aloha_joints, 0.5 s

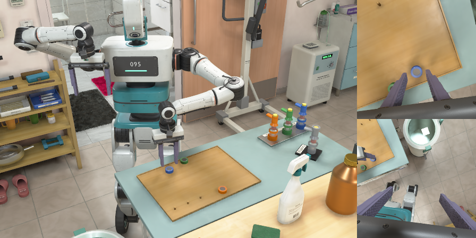R joints 133 44 -95 116 -51 98 -106, 321 -160 361, 0 0 -100, 1 -100 0, 128. L joints 81 42 -96 114 -101 82 91, 398 158 58, 0 0 -100, 32 -95 0, 51. Torso joints 377. Base. Camera 1713 281 1030, -87 -5 -50, -5 100 -2
[1.415, 0.733, -1.669, 1.981, -1.761, 1.436, 1.593, 0.40, 2.318, 0.760, -1.652, 2.028, -0.891, 1.717, -1.853, 1.00, 0.377, 0.000, 0.000, 0.000]

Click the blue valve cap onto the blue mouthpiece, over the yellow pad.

[1.367, 0.725, -1.693, 1.957, -1.814, 1.395, 1.589, 0.40, 2.318, 0.761, -1.652, 2.028, -0.891, 1.717, -1.854, 1.00, 0.377, 0.000, 0.000, 0.000]
